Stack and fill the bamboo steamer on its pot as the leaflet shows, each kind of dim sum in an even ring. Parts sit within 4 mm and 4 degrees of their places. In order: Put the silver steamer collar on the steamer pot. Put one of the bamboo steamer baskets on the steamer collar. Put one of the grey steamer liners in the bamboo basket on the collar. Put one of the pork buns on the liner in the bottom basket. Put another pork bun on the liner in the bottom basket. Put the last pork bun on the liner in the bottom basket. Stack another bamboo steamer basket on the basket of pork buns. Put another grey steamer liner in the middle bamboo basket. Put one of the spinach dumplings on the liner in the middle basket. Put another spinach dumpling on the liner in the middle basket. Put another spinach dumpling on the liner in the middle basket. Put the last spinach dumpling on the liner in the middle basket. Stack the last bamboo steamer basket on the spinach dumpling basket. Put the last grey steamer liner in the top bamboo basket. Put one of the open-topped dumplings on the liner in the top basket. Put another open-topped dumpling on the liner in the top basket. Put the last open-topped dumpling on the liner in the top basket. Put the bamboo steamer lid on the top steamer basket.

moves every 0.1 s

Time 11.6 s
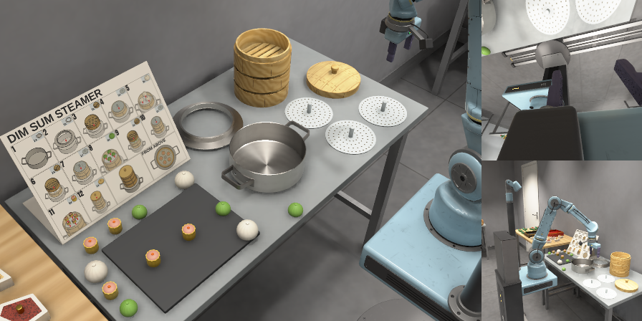C545 R600703544500600499570500572072e615607478

R500500500500500500476
R493504501500502500500
R483510502500504500500
R470517504500507500500
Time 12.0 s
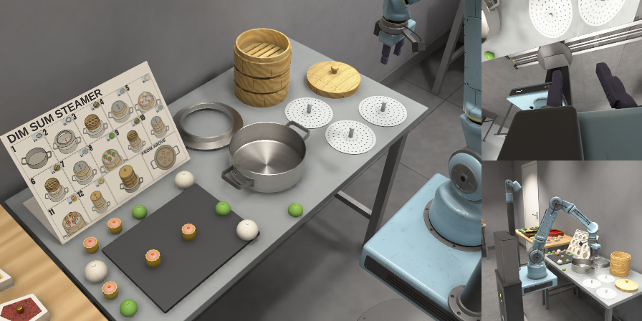C545 R595706544500600499573500569048e613608480

R460523505500509500500
R454527505500511500500
R453527505500511500500
R453526505500511500500
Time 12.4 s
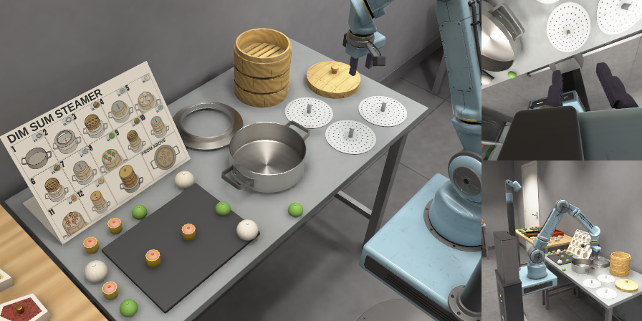C545 R576717547500600499583500556048e601614488

R452527506500512501500
R453527506500512501500
R454527506500511500500
R454527506500511500500
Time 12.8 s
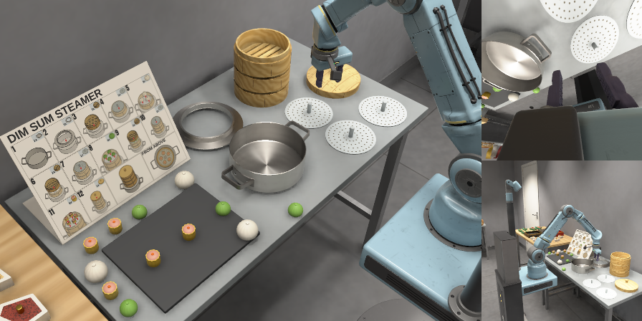C545 R555729549500600499591500541048e586625494

R454527505501511500500
R454526505501511500500
R453527506500511501500
R454527506500511501500
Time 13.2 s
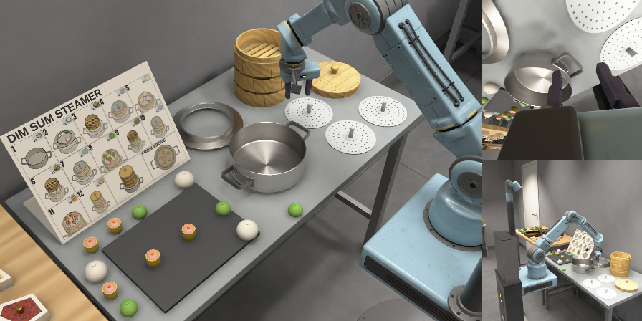C545 R534741551500600499597500525048e571638498

R454527506500512500500
R453527505500512500500
R454527506500511501500
R454527506500511501500
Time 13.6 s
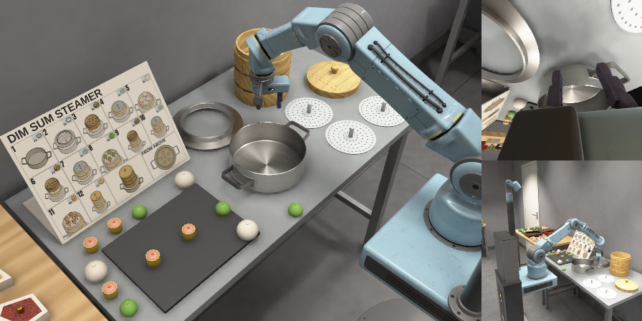C545 R517751553500600499600500510048e557656499

R454528506500511500500
R460524505500510500500
R468518504500508501500
R479512504501505501500
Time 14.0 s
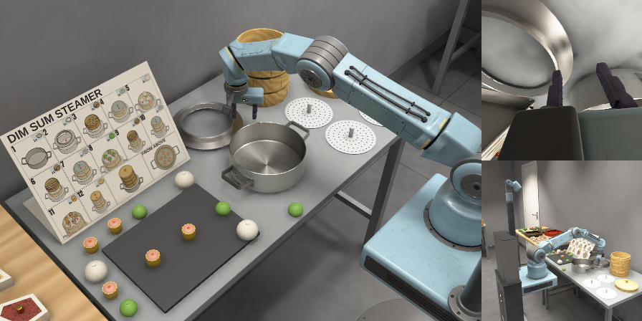C545 R498762555500600499600500494048e549676501

R489507503
R495503501500501500500
hold
hold
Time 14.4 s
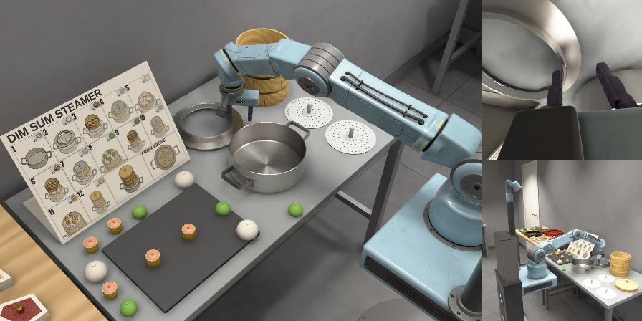C545 R496763555500600500600500492048e547681502

hold
hold
R500508502
R500516503
R500519502
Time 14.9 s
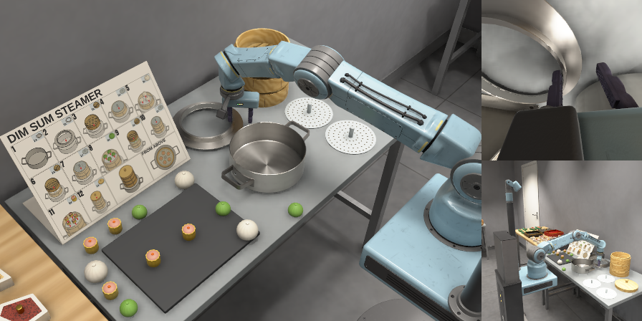C545 R496766556500600499600500492048e547684503

R500515500
R500512500
R500509500501500500489
R501504500
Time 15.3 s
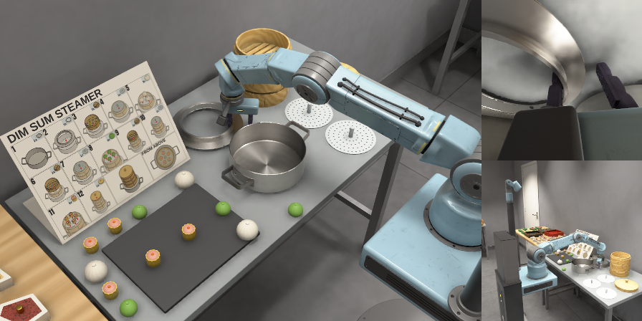C545 R496772556500600500600500492047e547688503

hold
R501500500
R501500500500500500483
hold
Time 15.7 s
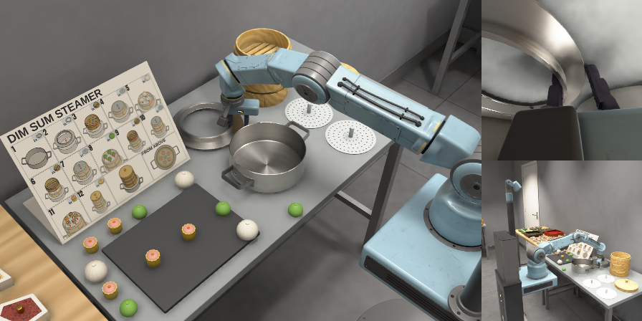C545 R496772556500600500600500492035e547687503

hold
hold
R500499500
R500492500
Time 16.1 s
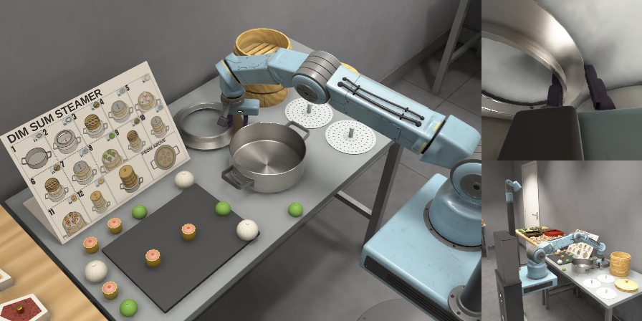C545 R496772556500600500600500492032e547687503

R500481500
R500466500
R501456499500499501500
R508456494500495501500
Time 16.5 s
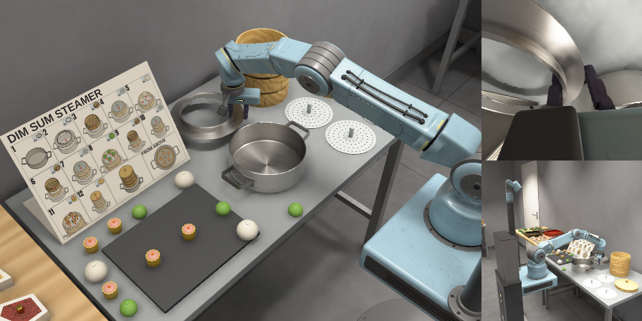C545 R497760556501600500600499493032e548679501

R516462488500491501500
R525475481500488501500
R531485476500485500500
R536490473500483500500
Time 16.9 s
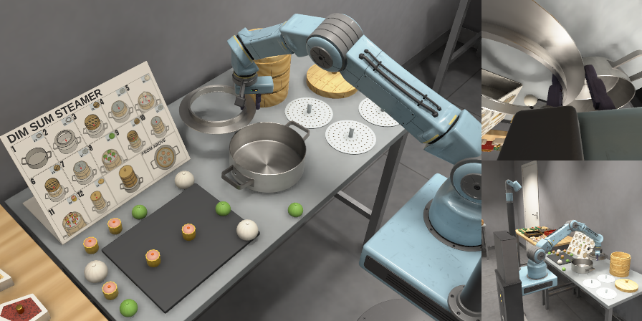C545 R507748549501600500599499511032e553658496

R536492472500482501500
R536493473500482501500
R536494473500482500500
R536498473499483500500
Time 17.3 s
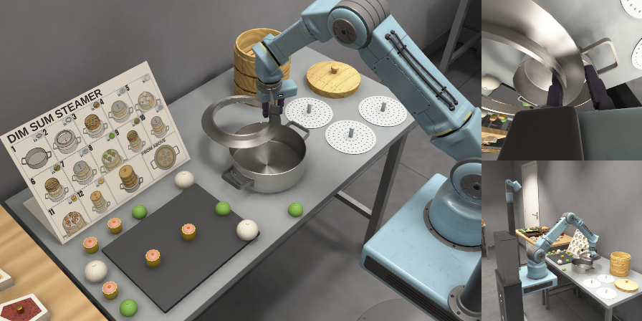C545 R523746537500600501592499538032e562641491

R533503475499484500500
R526507481500487500500
R519508486500490501500
R511506492499495501500
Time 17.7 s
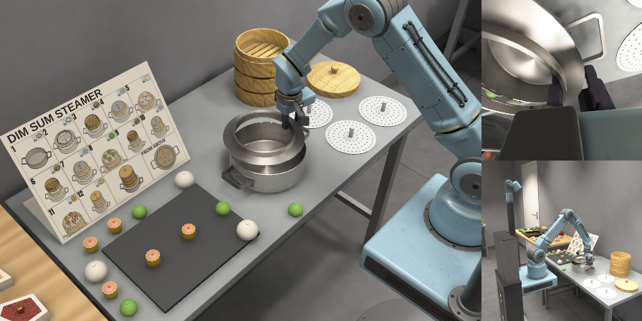C545 R535748528500600501583499556032e568634490

R506503496499498500500
hold
R501500499
R500499499499500501500
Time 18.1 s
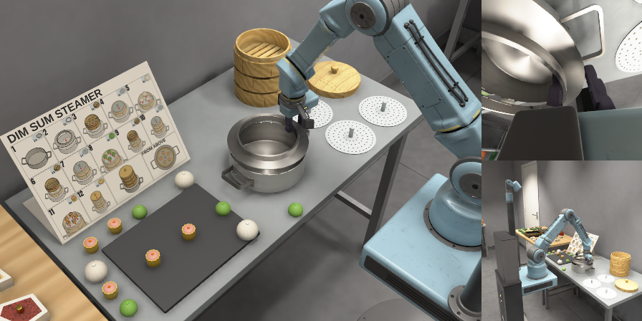C545 R537750527501600500582499558032e569634490

hold
hold
hold
R500505500499500502500
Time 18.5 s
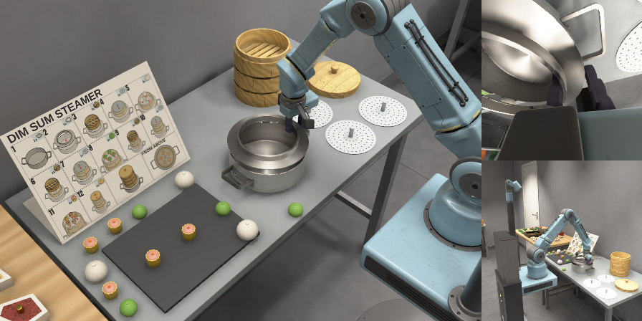C545 R537750527500600500581500558032e569634490

R500510499
R500511500
R499509499
R500506499
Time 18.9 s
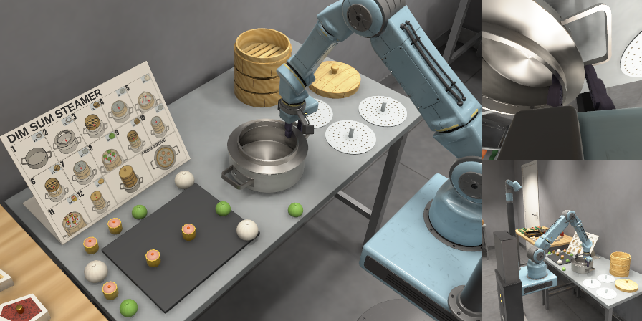C545 R537755527500600499581501558032e568637493

R500504500
R500502500
R500502500500500500513
hold
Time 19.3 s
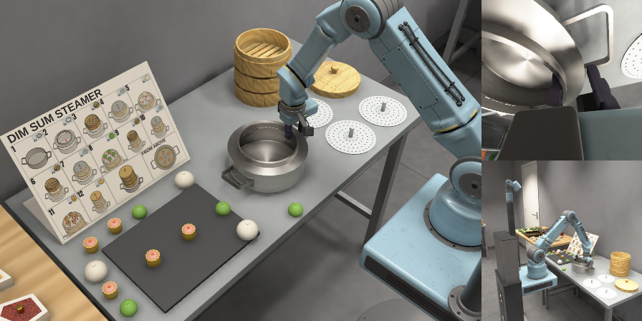C545 R537756527500600500581500558041e567638493

hold
hold
hold
R499499499
R498497499
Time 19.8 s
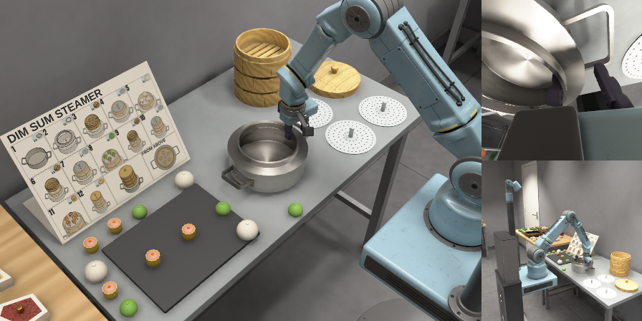C545 R537756527500600500581501558045e567638493

R498487499
R499476500500499500483
R499466504500498500500
R497461510500497500500
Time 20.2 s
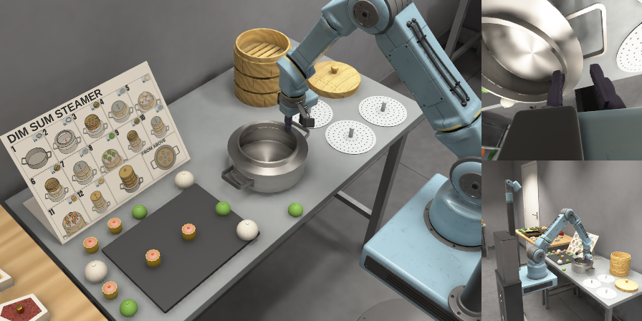C545 R536746527500600500581501559034e571632490

R492464522500493500500
R487472533500488500500
R484478541500485500500
R483479544500484500500
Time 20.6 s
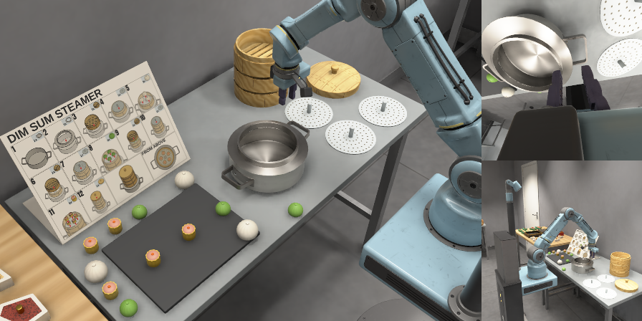C545 R531733540500600500570501571028e574632493

R482480546500483500500
R482481545500483500500
R483481545501484501500
R483483542501485501500
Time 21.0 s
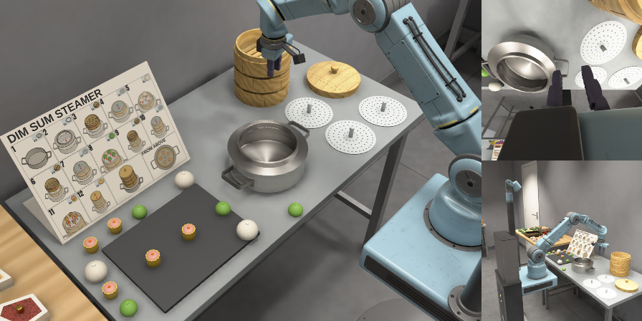C545 R523724559500600500550500587028e573642504

R485489538500486500500
R487497534500488500500
R488502530500490500500
R490507526500491500500
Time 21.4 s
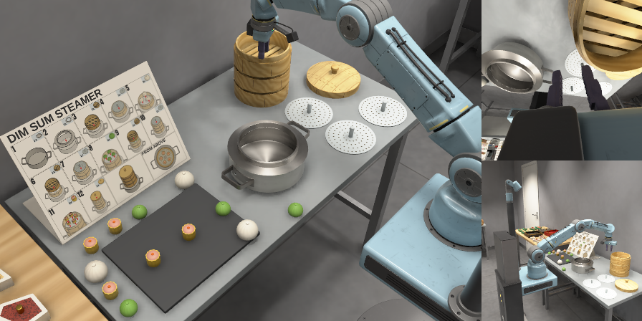C545 R516721574500600499533500595028e569659514

R492511521501492501500
R495509513501495501500
R497504505
R499502502
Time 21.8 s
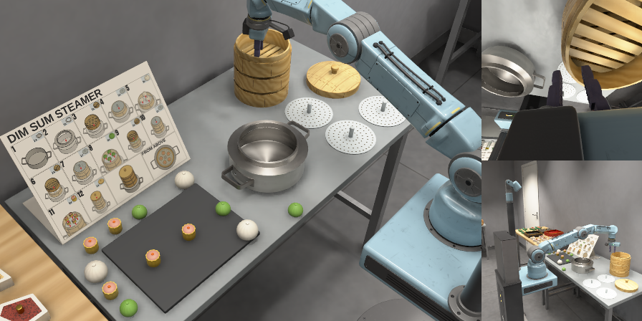C545 R514724580500600500525500597028e567671519

R499500501500500500500
R500500501
hold
hold
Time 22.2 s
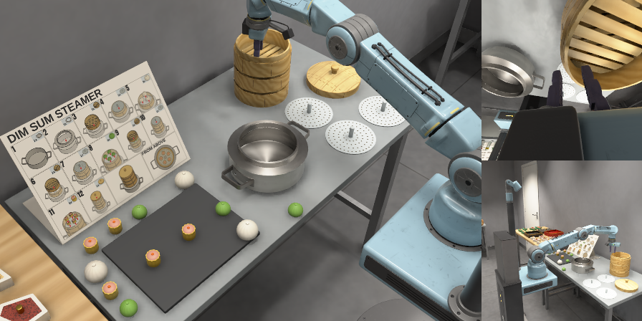C545 R514724581500600500525500597028e567673519

R498508499
R496517499500499499500
R497523499
R499524500
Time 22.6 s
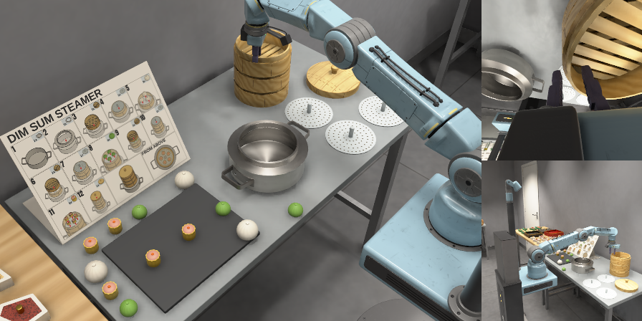C545 R513729581501600500524500597028e566675520

R501521500
R500516500
R500510500
R500507500500500500489
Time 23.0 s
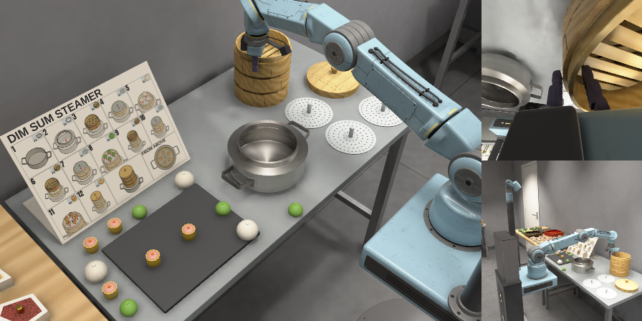C545 R513738581501600500524500597028e566677520

R500504502
R500501502
hold
hold
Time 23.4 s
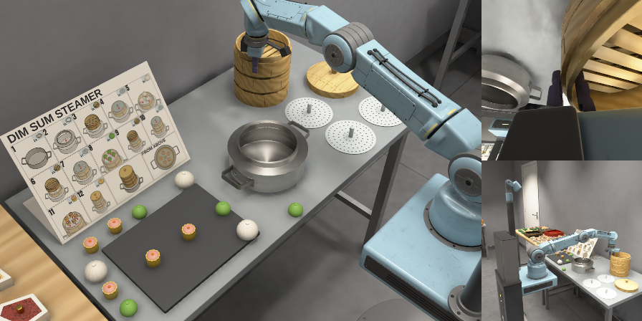C545 R513739581501600500524500597017e566678520

R500500500500500500483
hold
hold
hold
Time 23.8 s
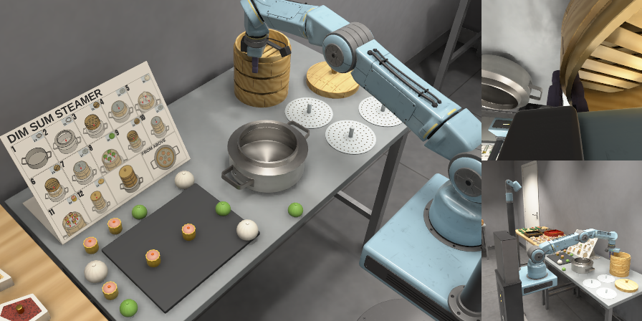C545 R513739581501600500524500597011e566679520

hold
hold
R500498500
R500491500
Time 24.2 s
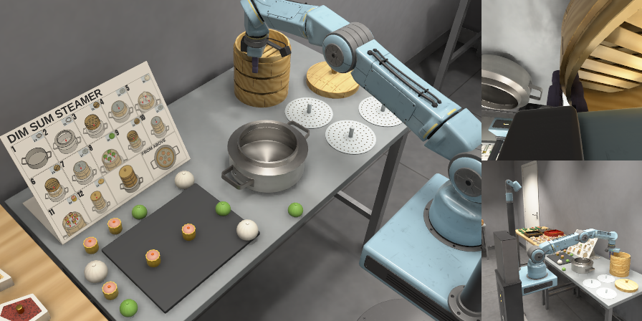C545 R513739581501600500524500597011e566678520

R500481499
R500470494
R500464487
R500471477
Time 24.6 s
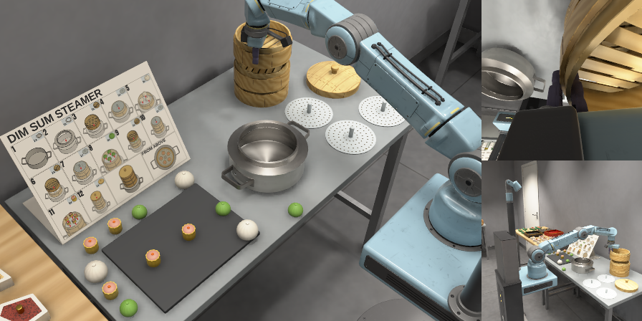C545 R513728578500600500524500597010e566670518

R500481468
R500493461
R500502456
R500507452
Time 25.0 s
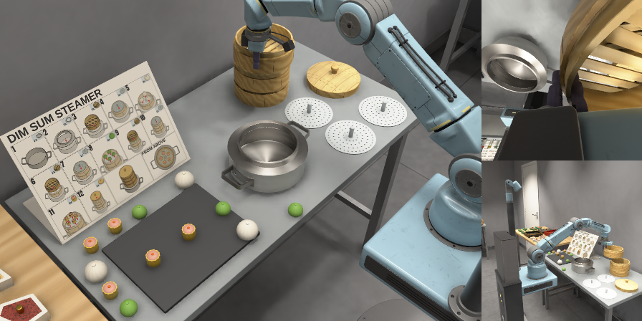C545 R513724562500600500524500597010e569650508

R500508449501499500500
R501509448
R501510448
R501509448e496480471
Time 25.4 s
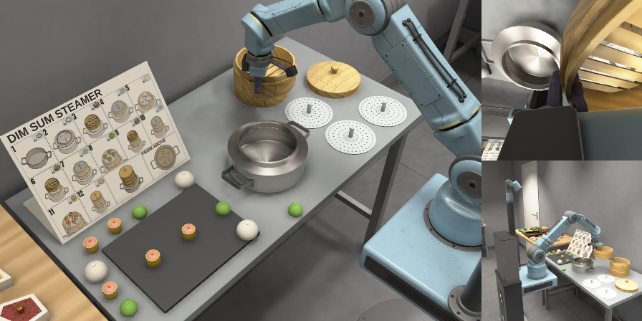C545 R514728542500600500523500597010e570637496

R500509448500499499500
R500510447
R501510447
R501509447
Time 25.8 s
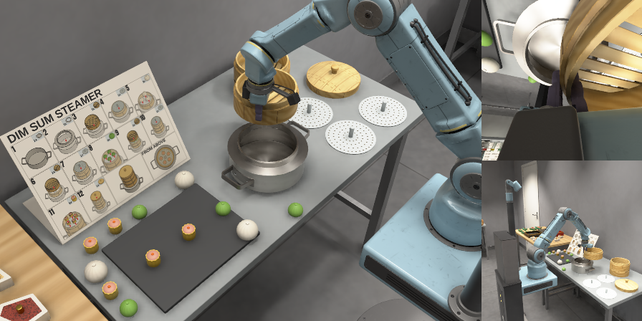C545 R515733517501600500523500597010e568631484

R501510448
R501511455500499500500
R501512465
R500509479
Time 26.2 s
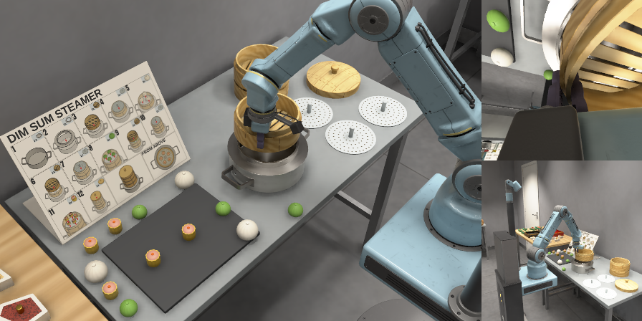C545 R516738497500600500522500598010e566628475

R500506488
R500502494
R500500498
hold
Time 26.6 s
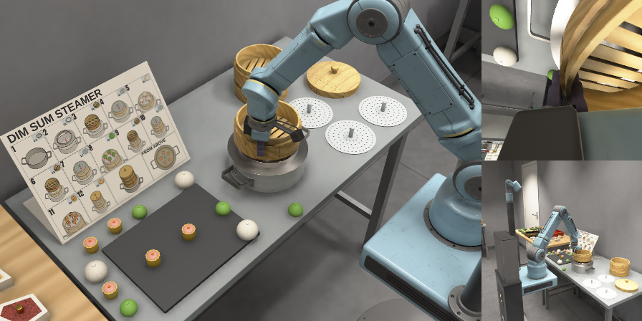C545 R516740494500600500522500598010e565628473

R500500500501500500500
hold
hold
hold
R501504501501501500500
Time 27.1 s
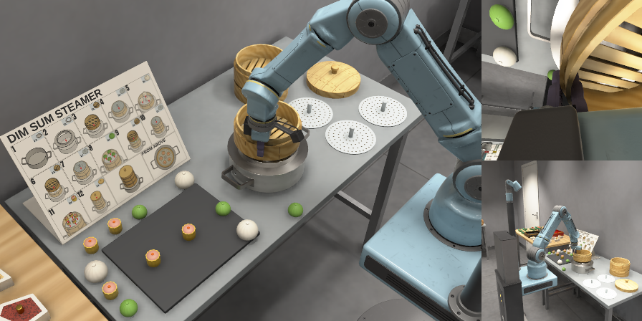C545 R516740494500600500522500598010e565628473

R502509502501502500500
R501511502
R500509501
R500507500
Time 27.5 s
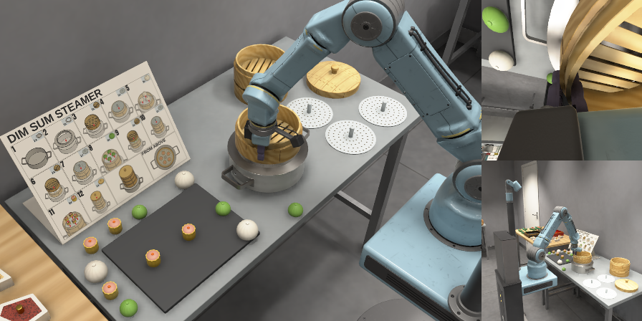C545 R516744494500600500524500597010e563631474

R500505500
R500503500
R500502500500501500513
hold
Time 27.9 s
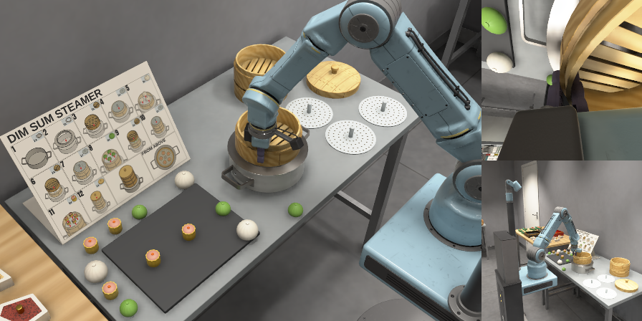C545 R516746494500600500524500597014e562632475

R500500501500500500500
hold
R500500500
R500499499
R500497498
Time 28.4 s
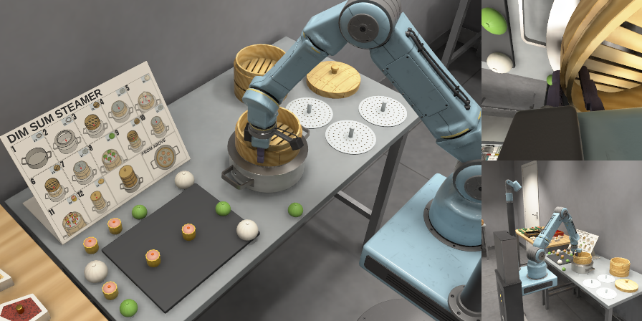C545 R516746494500600500524500597024e562631475

R500487498
R500474499
R501460501
R503454503500500500506
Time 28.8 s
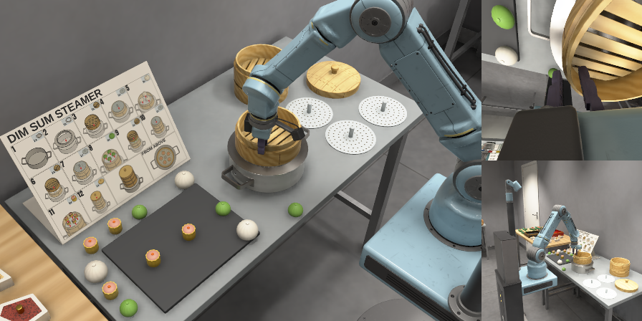C545 R516735494500600500524500597024e568626472

R511458510500501500500
R521469517500502500500
R529484524500503499500
R535498528500504499500
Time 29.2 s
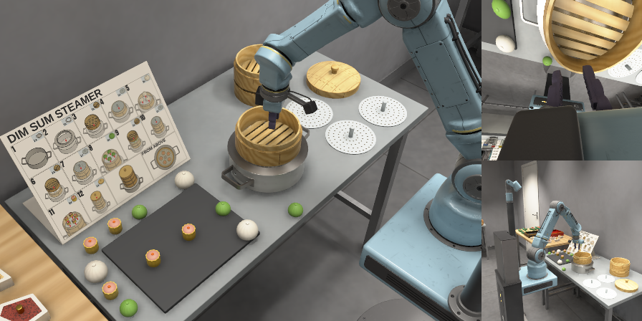C545 R524721501500600500527499596030e579618472

R539509531500504500500
R541514533500504500500
R542516533500504500500
R540517532500504500500
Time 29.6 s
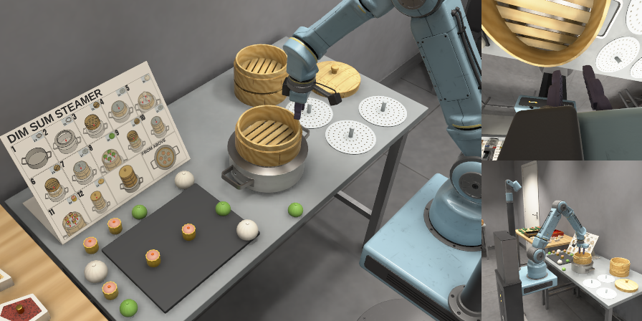C545 R541727515500600500533500594030e585617479

R542517533500504500500
R541516532500504500500
R541517532501504500500
R542517532501504500500
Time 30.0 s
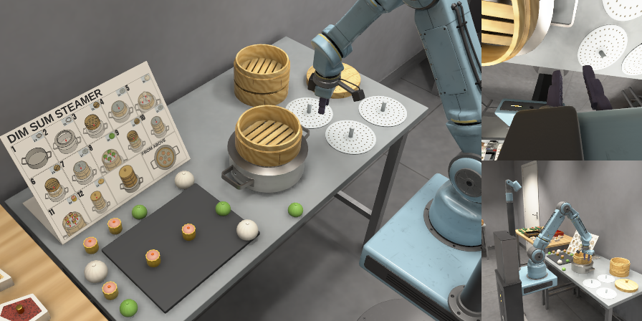C545 R559734529500600500538500592030e591620490

R541517533500505500500
R541517533500505500500
R541517533500504500500
R542517532500504500500
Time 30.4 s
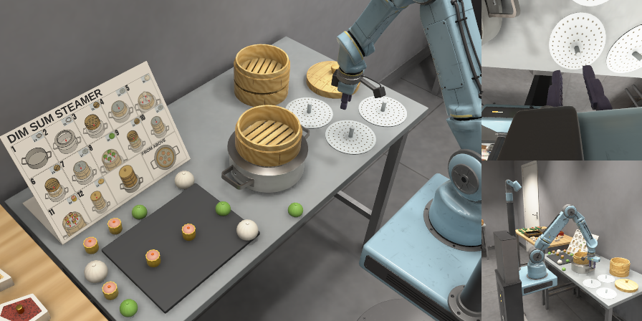C545 R577742543500600500544500590030e598624502

R541517532501504500500
R541517533501504500500
R542517533500504500500e518518525
R541517532500504500500e518518524
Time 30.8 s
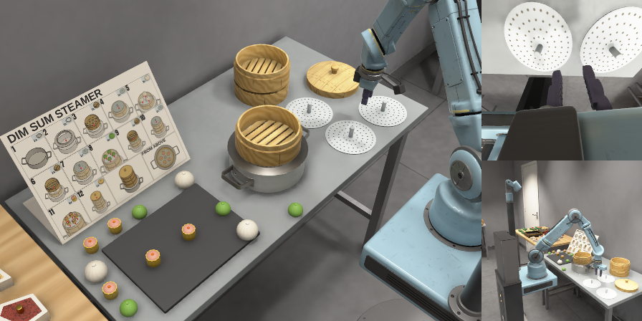C545 R595749558500600500550500587030e607631514

R540517531500505499500e523519524
R540517531501505500500e524520523
R534516526501503500500e520519519
R525513519500502500500
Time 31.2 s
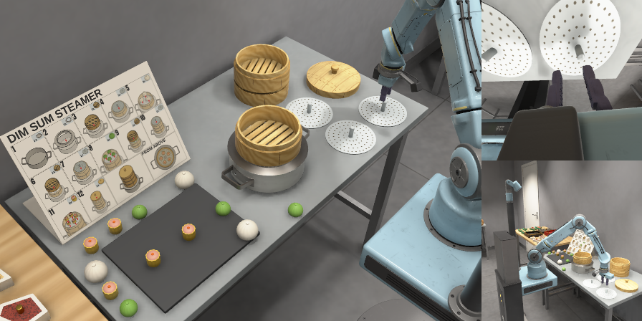C545 R611756571500600500555500584030e616640524

R514509511500502500500
R507505506
R502501503
R501500501
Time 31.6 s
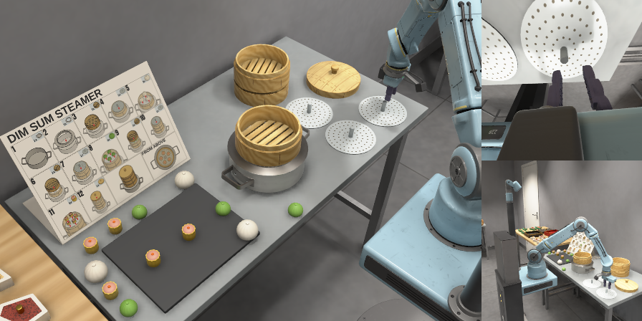C545 R615759575500600500556500583030e619643527

hold
hold
R496510501
R492519503
